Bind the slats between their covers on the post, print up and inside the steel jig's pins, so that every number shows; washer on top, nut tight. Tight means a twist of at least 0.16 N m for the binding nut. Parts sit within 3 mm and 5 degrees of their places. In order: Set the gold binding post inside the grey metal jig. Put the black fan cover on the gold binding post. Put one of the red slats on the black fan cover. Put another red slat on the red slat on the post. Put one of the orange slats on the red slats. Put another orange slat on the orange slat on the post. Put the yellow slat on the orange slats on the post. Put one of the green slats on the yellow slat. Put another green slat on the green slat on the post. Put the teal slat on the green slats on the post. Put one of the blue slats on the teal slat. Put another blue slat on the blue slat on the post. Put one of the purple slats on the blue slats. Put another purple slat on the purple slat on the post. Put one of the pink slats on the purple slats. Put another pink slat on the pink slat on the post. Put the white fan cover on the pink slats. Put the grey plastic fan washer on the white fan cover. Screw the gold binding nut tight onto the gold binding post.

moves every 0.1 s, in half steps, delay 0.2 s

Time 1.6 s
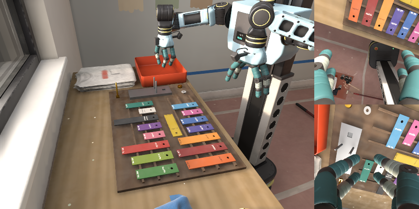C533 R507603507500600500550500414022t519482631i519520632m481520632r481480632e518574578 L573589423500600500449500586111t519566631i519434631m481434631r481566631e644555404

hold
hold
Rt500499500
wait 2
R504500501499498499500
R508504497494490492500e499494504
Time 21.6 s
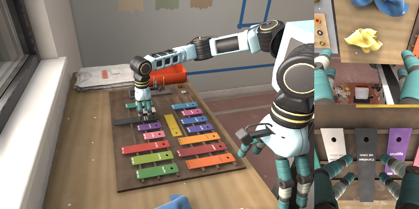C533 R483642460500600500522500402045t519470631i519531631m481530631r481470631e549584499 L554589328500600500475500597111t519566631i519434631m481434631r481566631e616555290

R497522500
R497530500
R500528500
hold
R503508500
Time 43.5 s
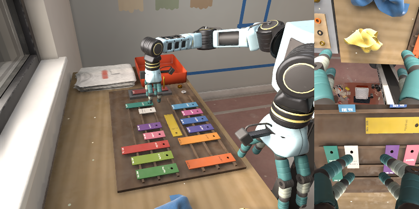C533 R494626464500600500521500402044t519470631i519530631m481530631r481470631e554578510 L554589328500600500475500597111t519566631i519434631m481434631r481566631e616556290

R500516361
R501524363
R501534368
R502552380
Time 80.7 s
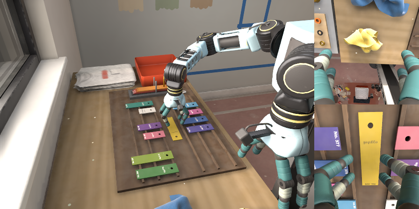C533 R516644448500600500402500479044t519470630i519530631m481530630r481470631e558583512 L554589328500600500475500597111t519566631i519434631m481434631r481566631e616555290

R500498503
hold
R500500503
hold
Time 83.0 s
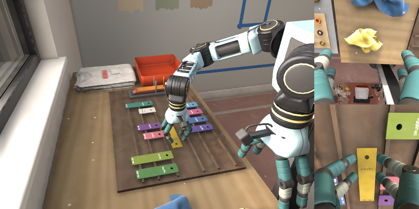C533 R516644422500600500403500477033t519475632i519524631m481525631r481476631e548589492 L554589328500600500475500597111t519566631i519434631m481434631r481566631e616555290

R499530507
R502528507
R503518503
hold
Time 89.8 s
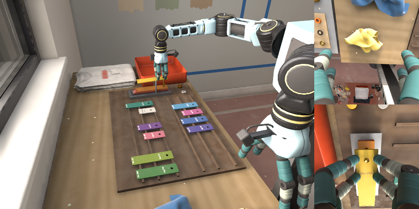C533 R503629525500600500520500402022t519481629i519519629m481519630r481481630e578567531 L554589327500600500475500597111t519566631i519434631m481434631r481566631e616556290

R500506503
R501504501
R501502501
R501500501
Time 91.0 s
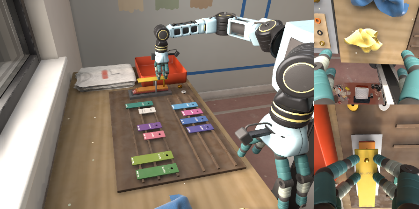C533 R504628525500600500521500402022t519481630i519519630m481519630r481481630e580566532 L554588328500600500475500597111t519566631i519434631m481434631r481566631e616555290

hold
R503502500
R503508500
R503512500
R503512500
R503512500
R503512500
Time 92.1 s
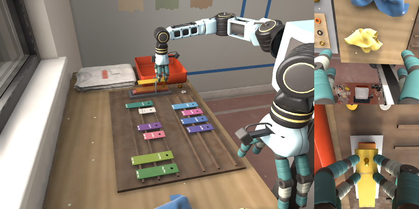C533 R504632525500600500521500402022t519481630i519519630m481519630r481481630e580566532 L554589328500600500475500597111t519566631i519434631m481434631r481566631e616555290

R501512499
R501512499
R501512499
R503512500
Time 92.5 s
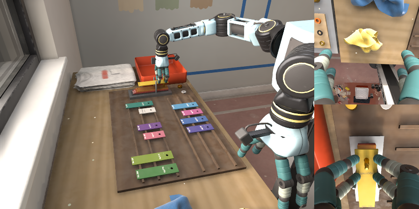C533 R504634525500600500521500402022t519481630i519519630m481519630r481481630e580567532 L554589328500600500475500597111t519566631i519434631m481434631r481566631e616555290

R503512500
R503512500
R503514500
R501514499
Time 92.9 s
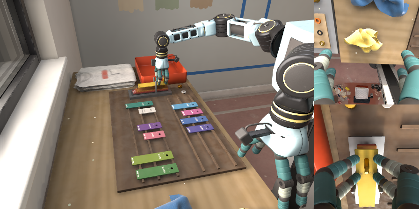C533 R504636525500600500521500402022t519481630i519519630m481519630r481481630e579567532 L554589328500600500475500597111t519566631i519434631m481434631r481566631e616555290

R501514499
R501512499
R503512500
R503512500
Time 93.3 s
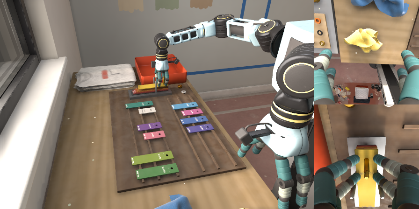C533 R504639525500600500521500402022t519481630i519519630m481519630r481481630e579568532 L554589328500600500475500597111t519566631i519434631m481434631r481566631e616555290

hold
hold
hold
Rt500505499
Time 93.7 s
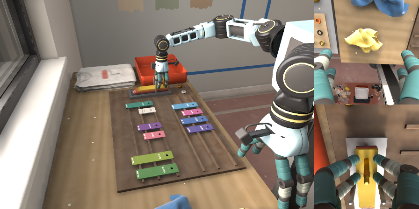C533 R504641525500600500521500402022t519481630i519519630m481519630r481481630e579568531 L554589328500600500475500597111t519566631i519434631m481434631r481566631e616555290

Rt500501499i500495498m500494498r500506498
Rt500494501i500505500m500504500r500496500
Rt500489501i500511501m500511501r500489501
Ri500513501m500513501r500488501
Rt500493501i500512501m500513501r500489501
Ri500505500m500506500r500495500
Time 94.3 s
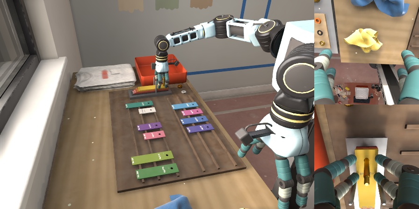C533 R504641525500600500521500402034t519474631i519524630m481523631r481476630e579568531 L554589328500600500475500597111t519566631i519434631m481434631r481566631e616555290

Rt500499500i500501500m500501500r500499500
R501494499
R503476500
R501450499
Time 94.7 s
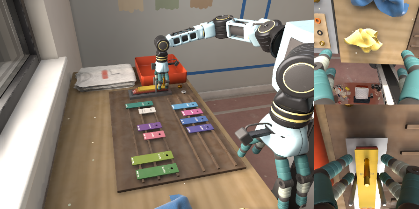C533 R504641525500600500521500402046t519469631i519531631m481531631r481469631e579568531 L554589328500600500475500597111t519566631i519434631m481434631r481566631e616555290

R501416493
R501394482
R499404448
R496430410
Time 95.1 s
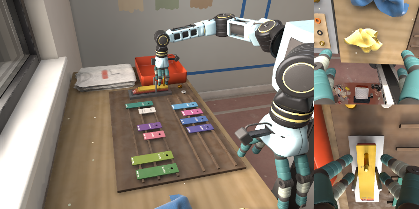C533 R504633525500600500521500402045t519469631i519531631m481531631r481469631e579567532 L554589328500600500475500597111t519566631i519434631m481434631r481566631e616555290

R495464378
R494488364
R494502359e449524470
R494508359
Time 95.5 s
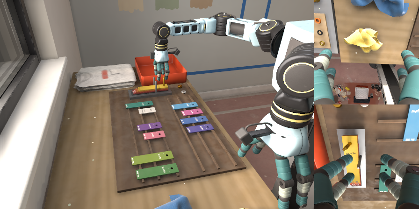C533 R503622511500600501521501402045t519469631i519531631m481531631r481469631e578566531 L554589328500600500475500597111t519566631i519434631m481434631r481566631e616555290

R494510359
R494510359
R492510357
R492510357
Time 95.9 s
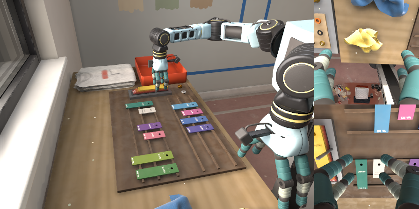C533 R501623488500600501521501402045t519469631i519531631m481531631r481469631e569571526 L554589328500600500475500597111t519566631i519434631m481434631r481566631e616555290

R494512359
R494510359
R495510360
R494510359e444516408
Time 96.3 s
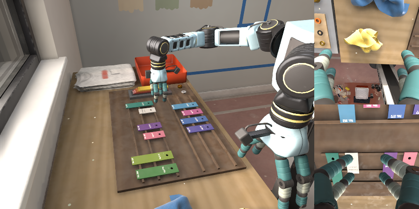C533 R500625464500600501521501402045t519469631i519531631m481531631r481469631e559576515 L554589328500600500475500597111t519566631i519434631m481434631r481566631e616555290

R494510359
R494510359
R494510359
R495514360
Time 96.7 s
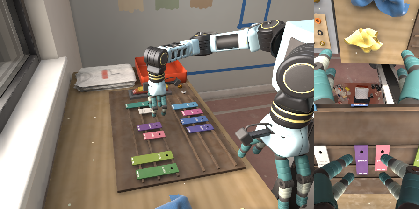C533 R498627441500600501521501402045t519469631i519531631m481531631r481469631e549580501 L554589328500600500475500597111t519566631i519434631m481434631r481566631e616555290

R494520362
R496532366
R496550377
R495566395
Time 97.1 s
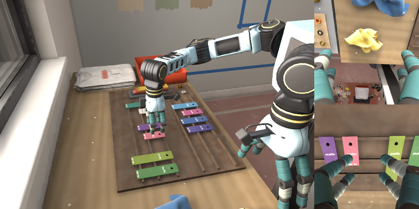C533 R497630418501600501521501402045t519469631i519531631m481531631r481469631e543581481 L554589328500600500475500597111t519566631i519434631m481434631r481566631e616555290

R497570427
R500564459
R501542484
hold
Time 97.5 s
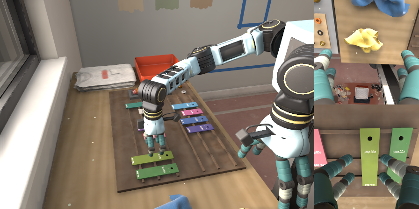C533 R496640401501600501521501402045t519469631i519531631m481531631r481469631e542583463 L554589327500600500475500597111t519566631i519434631m481434631r481566631e616555290

R500508503
hold
hold
hold
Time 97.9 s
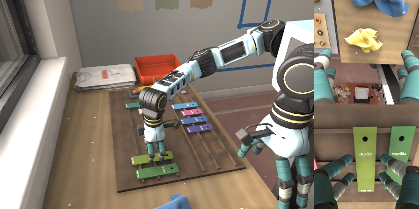C533 R496644400500600500521500402045t519469631i519531631m481531631r481469631e543585460 L554589328500600500475500597111t519566631i519434631m481434631r481566631e616555289

hold
hold
R502498507
hold
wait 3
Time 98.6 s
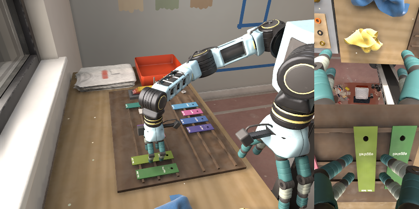C533 R495644400500600500521500402045t519469631i519531631m481531631r481469631e543585460 L554589327500600500475500597111t519566631i519434631m481434631r481566631e617555289

R502510504
R502522504
R502530504
R502528504
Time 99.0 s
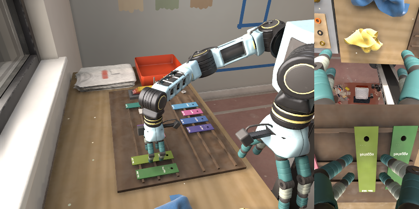C533 R495645401500600500521500402045t519469631i519531631m481531631r481469631e543585461 L554589327500600500475500597111t519566631i519434631m481434631r481566631e617555289

hold
R503510503
hold
R501500501
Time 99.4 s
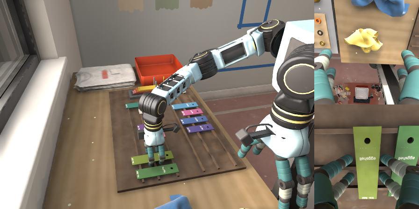C533 R495649401500600500521500402045t519469631i519531631m481531631r481469631e544587460 L554589327500600500475500597111t519566631i519434631m481434631r481566631e616555289

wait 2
Rt500505500i500495500m500495500r500505500
hold
Rt500505500i500495500m500495500r500505500
Rt500505500i500495500m500495500r500505500
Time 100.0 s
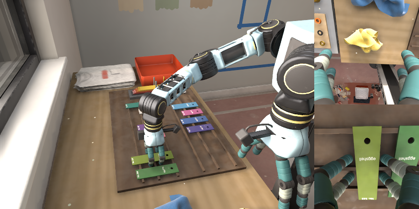C533 R495650401500600500521500402044t519470631i519530631m481530631r481470631e544587460 L554589327500600500475500597111t519566631i519434631m481434631r481566631e617555289

Rt500502500i500498500m500497500r500502500
Rt500504499i500492498m500492498r500507498
Rt500508498i500487497m500487497r500512497
Rt500509497i500486496m500486496r500513496
R503486503
R503462503t500508498
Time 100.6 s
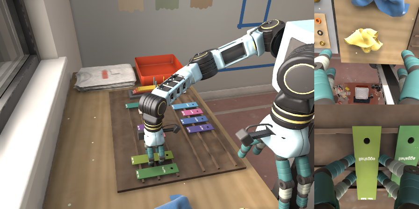C533 R495650401500600500521500402035t519475631i519526631m481526631r481474631e544587460 L554589327500600500475500597111t519566631i519434631m481434631r481566631e617555289

R502430510
R502398518e483460528
R502386542
R502390572
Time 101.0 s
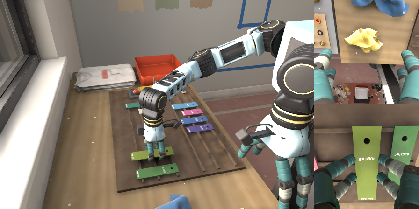C533 R495643401500600500521500402035t519475631i519526631m481526631r481475631e544586461 L554589327500600500475500597111t519566631i519434631m481434631r481566631e617555289

R502412605
R500438627
R500462642
R501482647
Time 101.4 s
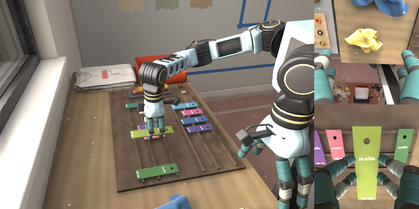C533 R495626413499600500521500402035t519475631i519526631m481526631r481474631e541580472 L554589327500600500475500597111t519566631i519434631m481434631r481566631e617555289

R502492649
R502498651e539490609
R502498651
R502500651
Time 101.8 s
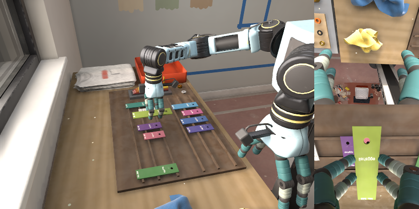C533 R495623436499600500521500402035t519475631i519526631m481526631r481474631e545580491 L554589328500600500475500597111t519566631i519434631m481434631r481566631e617555289

R502500649
R502498649
R502498649
R502498649
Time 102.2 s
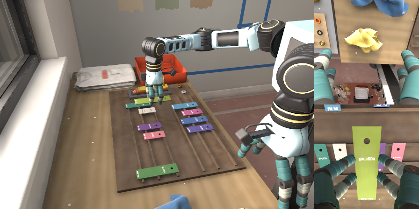C533 R495623460499600500521500402035t519475631i519526631m481526631r481474631e553577508 L554589328500600500475500597111t519566631i519434631m481434631r481566631e616555289

R501500647
R501500647
R502498646
R504498647
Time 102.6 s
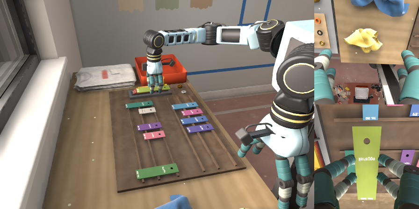C533 R495623485500600500521500402035t519475631i519526631m481526631r481474631e562574519 L554589328500600500475500597111t519566631i519434631m481434631r481566631e616555290

R503500644
R502502643
R503512624
R502524589
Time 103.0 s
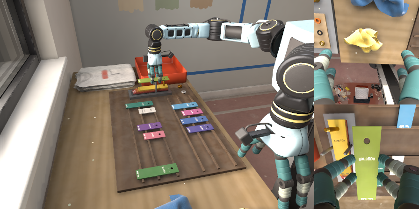C533 R495623508500600499521499402035t519475631i519526631m481526631r481475631e569571526 L554589328500600500475500597111t519566631i519434631m481434631r481566631e616555290

R502526554
R502518524
hold
hold
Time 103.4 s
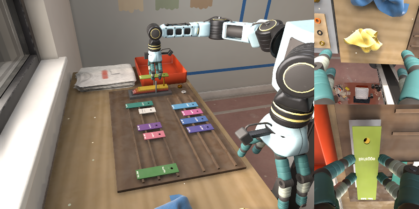C533 R495627523500600500521500402035t519475631i519526631m481526631r481475631e572570528 L554589328500600500475500597111t519566631i519434631m481434631r481566631e616555290

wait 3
R503500497
R503498494
hold
hold
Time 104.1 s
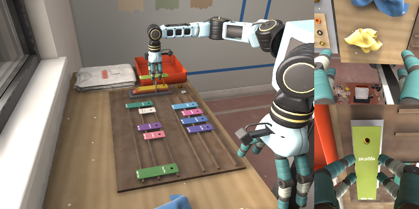C533 R495627524500600500521500402035t519475631i519526631m481526631r481475631e572570528 L554589328500600500475500597111t519566631i519434631m481434631r481566631e616555290

R503498497
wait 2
R501500499500498500500
R500504500
R500512500
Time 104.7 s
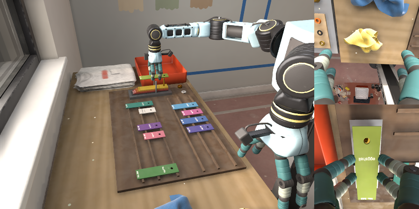C533 R496627523500600500521500402035t519475631i519526631m481526631r481475631e572570528 L554589328500600500475500597111t519566631i519434631m481434631r481566631e616555290

R500522500
R503528500
R503534500
R503544500e496504496
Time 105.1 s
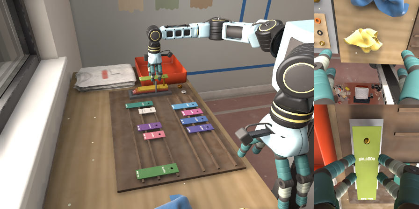C533 R495629523500600500522500402035t519475631i519526631m481526631r481475631e572571527 L554589328500600500475500597111t519566631i519434631m481434631r481566631e616555290

R501554499
R501552499
R503544500
R503526500
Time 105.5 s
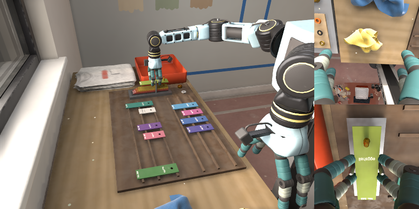C533 R495636523500600500522500402035t519475631i519526631m481526631r481474631e571572527 L554589328500600500475500597111t519566631i519434631m481434631r481566631e616555290

R503512500
hold
hold
hold
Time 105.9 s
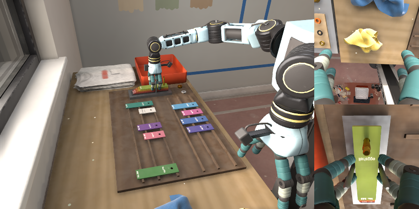C533 R495642523500600500522500402035t519475631i519526631m481526631r481475631e571573526 L554589328500600500475500597111t519566631i519434631m481434631r481566631e616555290

Rt500506499i500490498m500490497r500509498
Rt500502499i500497499m500497499r500503499
Rt500499500i500501500m500501500r500499500
Rt500497500i500503500m500503500r500497500
Rt500497500i500503500m500503500r500497500
hold
Rt500498500m500502500
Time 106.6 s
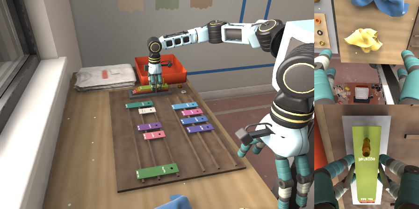C533 R495642523500600500522500402038t519473631i519528631m481527631r481473631e571573526 L554589328500600500475500597111t519566631i519434631m481434631r481566631e616555290

Ri500501500r500499500
R503494500
R503474500i500501500m500501500
R501448499
R503412494r500499500
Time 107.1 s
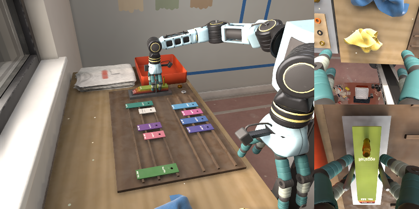C533 R495642523500600500522500402043t519470631i519530631m481530631r481471631e571573526 L554589328500600500475500597111t519566631i519434631m481434631r481566631e616555290

R504390484
R505398450
R506422413
R505458379
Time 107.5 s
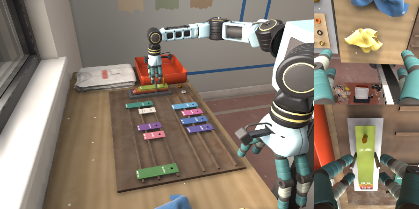C533 R495631522500600500522500402044t519470631i519530631m481530631r481470631e572570528 L554589328500600500475500597111t519566631i519434631m481434631r481566631e616555290

R507484362
R507500357
R508506355
R508508355
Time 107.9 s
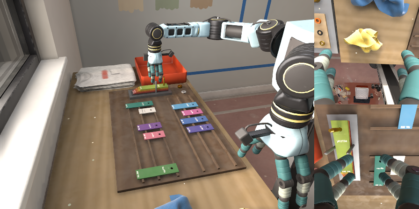C533 R496622503500600501522501402044t519470631i519530631m481530631r481470631e570570526 L554589328500600500475500597111t519566631i519434631m481434631r481566631e616555290

R509510354e451524453
R508510355e447520446
R508510355
R508510355
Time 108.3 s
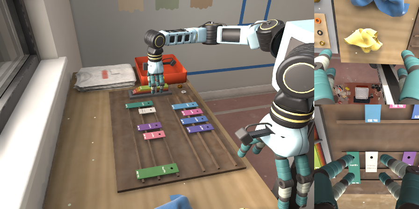C533 R496623480500600501522501402044t519470631i519530631m481530631r481470631e563574520 L554589328500600500475500597111t519566631i519434631m481434631r481566631e616555290

R509508357
R509510357
R508508358
R507510357
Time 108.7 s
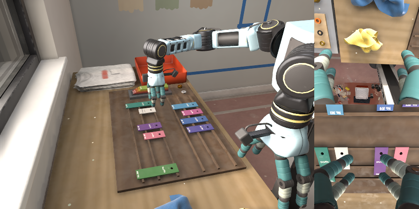C533 R497625456500600501522501402044t519470631i519530631m481530631r481470631e554578510 L554589328500600500475500597111t519566631i519434631m481434631r481566631e616555290

R508510355
R508510355
R509508357
R508510358
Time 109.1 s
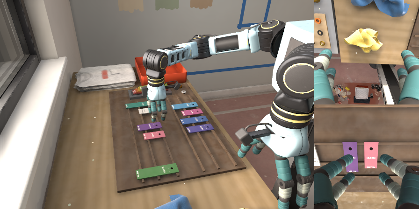C533 R498627433501600501522501402044t519470631i519530631m481530631r481470631e546581494 L554589328500600500475500597111t519566631i519434631m481434631r481566631e616555290

R508512358
R507520360
R508530364e506490370
R507548374
